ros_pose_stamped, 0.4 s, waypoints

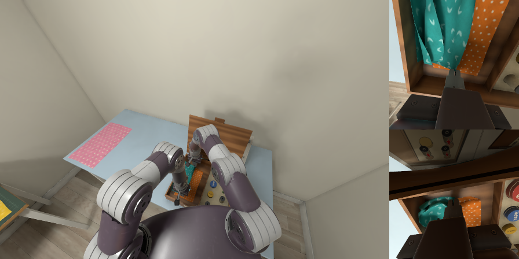R 496 -80 58, -1 -1 -100, -49 -87 1, 2. L 303 27 60, -1 1 -100, -49 -87 0, 2. Base. Camera 23 -11 938, 68 -9 -73, -14 -99 0
right_pose: {position: {x: 0.4957, y: -0.0804, z: 0.0577}, orientation: {x: 0.967, y: -0.253, z: -0.004, w: 0.004}}
right_gripper: {position: 0.0020}
left_pose: {position: {x: 0.3026, y: 0.0266, z: 0.0595}, orientation: {x: -0.968, y: 0.251, z: 0.004, w: 0.003}}
left_gripper: {position: 0.0024}
base: {forward: 0.0000, left: 0.0000, turn_left: 0.000}

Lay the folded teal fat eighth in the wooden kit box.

right_pose: {position: {x: 0.4751, y: -0.1152, z: 0.0376}, orientation: {x: 0.967, y: -0.254, z: -0.002, w: 0.004}}
right_gripper: {position: 0.0050}
left_pose: {position: {x: 0.2819, y: -0.0084, z: 0.0390}, orientation: {x: -0.968, y: 0.252, z: 0.002, w: 0.002}}
left_gripper: {position: 0.0055}
base: {forward: -0.0001, left: -0.0001, turn_left: 0.000}
